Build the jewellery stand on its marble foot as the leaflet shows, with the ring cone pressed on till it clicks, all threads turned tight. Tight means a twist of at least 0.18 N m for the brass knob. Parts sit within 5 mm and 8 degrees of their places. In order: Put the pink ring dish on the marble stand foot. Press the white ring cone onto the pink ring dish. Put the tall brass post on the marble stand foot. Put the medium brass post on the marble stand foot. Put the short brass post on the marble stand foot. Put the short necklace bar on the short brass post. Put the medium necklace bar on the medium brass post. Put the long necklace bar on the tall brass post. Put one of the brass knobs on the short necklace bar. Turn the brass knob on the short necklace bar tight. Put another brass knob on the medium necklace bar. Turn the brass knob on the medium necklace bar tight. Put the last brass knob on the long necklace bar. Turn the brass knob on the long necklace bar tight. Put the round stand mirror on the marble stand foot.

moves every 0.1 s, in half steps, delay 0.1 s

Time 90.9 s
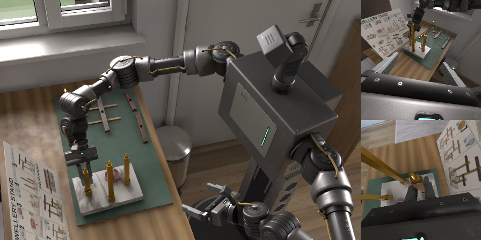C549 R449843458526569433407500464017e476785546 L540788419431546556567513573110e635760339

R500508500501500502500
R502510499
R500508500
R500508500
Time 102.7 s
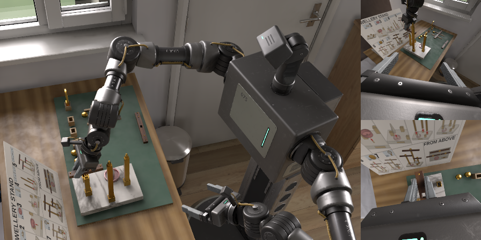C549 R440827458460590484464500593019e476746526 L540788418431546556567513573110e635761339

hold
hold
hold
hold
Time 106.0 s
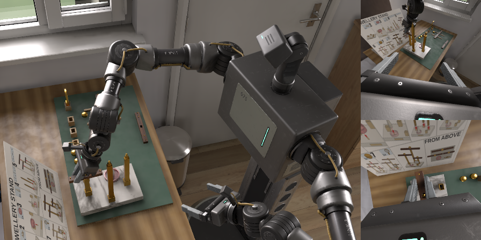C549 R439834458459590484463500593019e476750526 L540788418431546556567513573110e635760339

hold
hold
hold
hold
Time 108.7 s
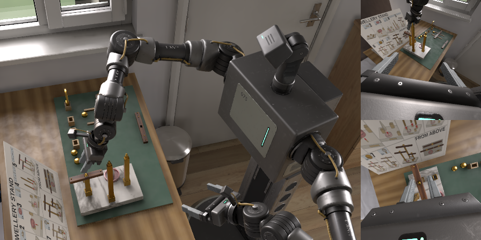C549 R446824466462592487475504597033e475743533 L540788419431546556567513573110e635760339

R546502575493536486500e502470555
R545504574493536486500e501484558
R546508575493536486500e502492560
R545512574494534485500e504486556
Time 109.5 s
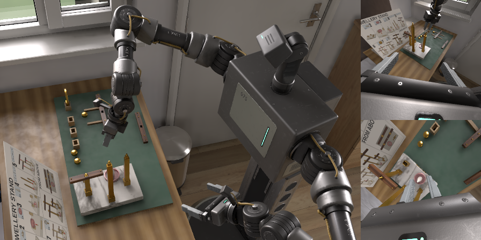C549 R464827497475596493528514595033e476736557 L540788419431546556567513573110e635760339

R542530568496536488500
R540534569496536488500
R540538569498536488500
R541540566498536488500
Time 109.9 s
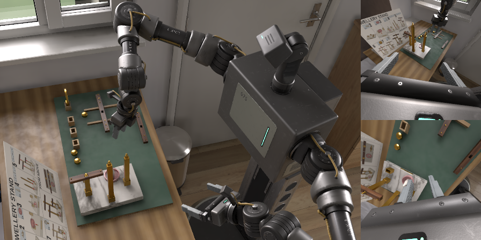C549 R473833511481598496554514583040e477741569 L540788419431546556567513573110e635760339

R540544565499536489500e511524546
R539546563499536489500
R540548565499536489500
R539548563499536489500
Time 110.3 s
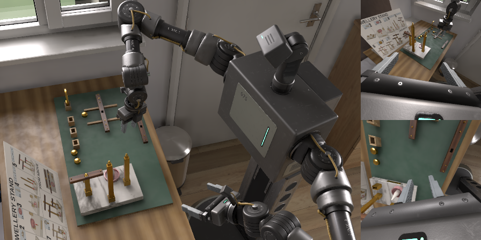C549 R482842525488599499574510566040e479747579 L540788419431546556567513573110e635761339

R540550565499536489500
R537550562500536491500
R537552558500534491500
R527548543500528491500
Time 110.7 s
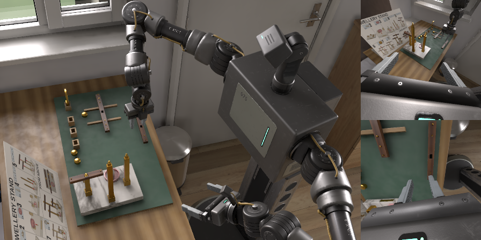C549 R490853538495600500590504544040e484755591 L540788419431546556567513573110e635760339

R517542529499520494500
R509528513501510497500e509530513
R504516503e502520504
R500508500
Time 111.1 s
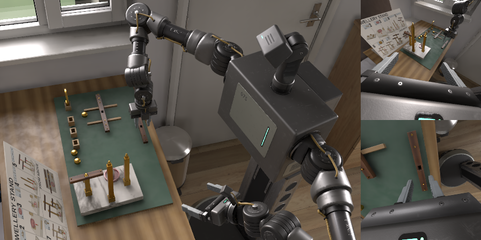C549 R494861545500600500595500530040e487762597 L540788419431546556567513573110e635761339

hold
hold
hold
R502520499498502501500
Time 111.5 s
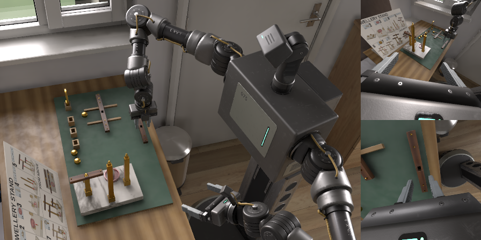C549 R494862545500600501595500530040e487763597 L540788419431546556567513573110e635760339

R502540499
R502546499499502498500
R500540500
R500526500
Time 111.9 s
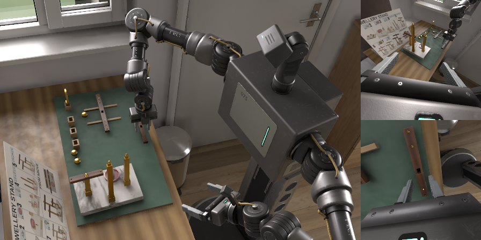C549 R494869545500600500596500529040e487767596 L540788419431546556567513573110e635760339

R500512500
hold
hold
R500500500500500500460
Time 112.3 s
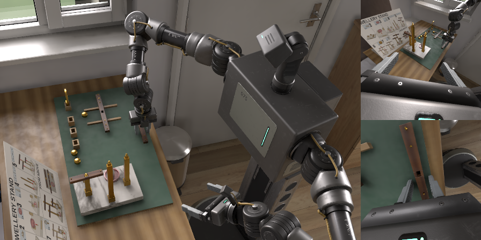C549 R494873545500600500596500528040e487769596 L540788419431546556567513573110e635760339

hold
hold
hold
hold
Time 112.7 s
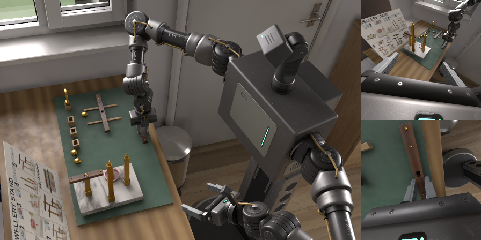C549 R494873545500600500596500528019e487769596 L540788419431546556567513573110e635760339

hold
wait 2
R500486500
R502472499500498500500
R501462493500490500500
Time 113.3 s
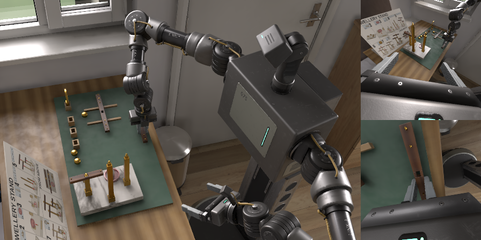C549 R494871545500600500596500528019e487768596 L540788419431546556567513573110e635760339

R498454483500482500500
R497448468501472502500e480468474
R497446454501466502500e472464456
R495448446500464500500e471466448
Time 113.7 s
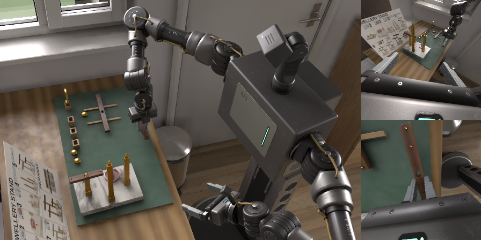C549 R494861540499600500590501543019e485763594 L540788419431546556567513573110e635760339

R496450444502464499500
R496452444502462499500
R496452444500462500500
R496452444500462500500
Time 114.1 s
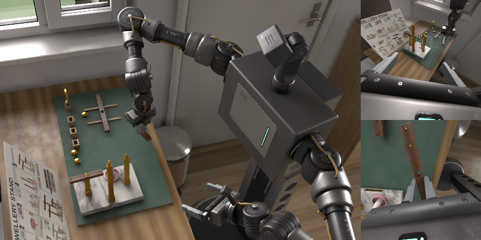C549 R493850529500600500575500566019e480756582 L540788419431546556567513573110e635760339

R496454444500464500500
R496454444500464500500
R496454444499462498500
R496454444500462500500e494454445
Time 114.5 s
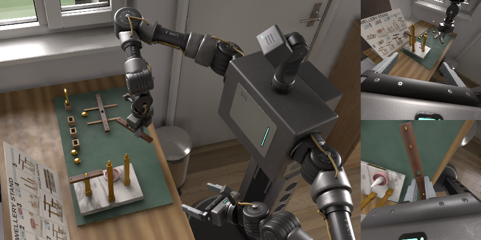C549 R492841517500600500555500584019e477749571 L540788419431546556567513573110e635760339

R496454444500462500500e499438442
R496452444500462500500e503440444
R496454444500464500500e504454451
R496454444500464500500
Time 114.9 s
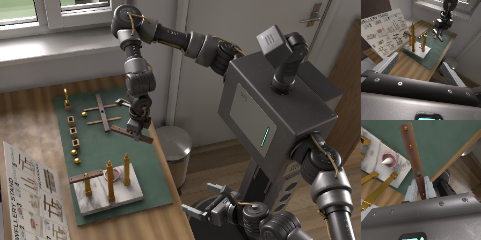C549 R491831505500600500530500596019e476738560 L540788419431546556567513573110e635761339

R495456446500464500500
R494454445500462500500
R496456444498462501500
R496456445498464501500
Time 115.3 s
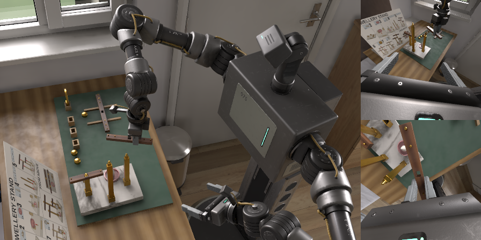C549 R490821493500600500503500600019e477731550 L540788419431546556567513573110e635761339

R496458448500464500500
R496462448500464500500
R495470451500466500500
R497486463500472500500
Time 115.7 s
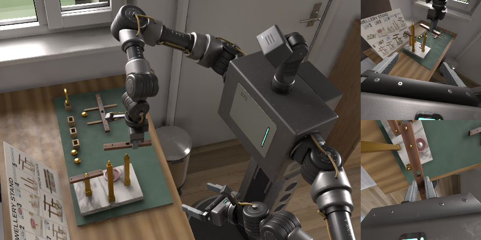C549 R489813482500600500476500597019e480725541 L540788419431546556567513573110e635760339

R499502476500480500500
R499510489500488500500
R498510496e501500493
R500508500
